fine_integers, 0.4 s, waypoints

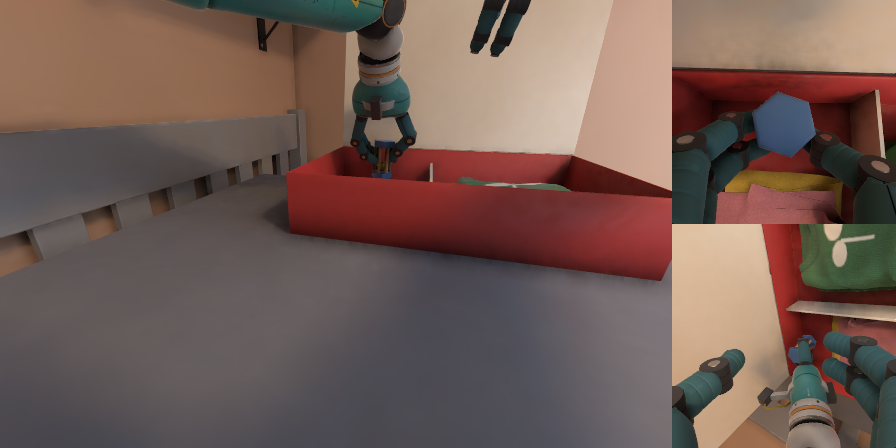R 637 -118 1057, 60 5 -80, -78 23 -58, 61, tips 0 -40 145, 12 39 146, -12 38 146. L 752 2 880, 52 -9 -85, -18 -98 0, 18, tips 0 17 145, 12 -20 147, -12 -16 145. Base. Head 8 22. Camera 190 13 965, 92 13 -37, 14 -99 0
63672,-11755,105683,-16072,19986,-4860,6142,0,-3988,14549,1151,3877,14638,-1151,3850,14638,75180,186,87985,29610,-2710,8535,1787,0,1719,14486,1151,-1958,14653,-1152,-1597,14544,0,0,0,1380,3838

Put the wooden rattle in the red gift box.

63675,-11755,105675,-16072,19987,-4860,6200,0,-4019,14551,1152,3913,14641,-1152,3886,14641,75232,192,87574,29458,-2634,8551,317,0,1132,14294,1151,-1202,14446,-1152,-1466,14462,-4,0,0,1385,3836
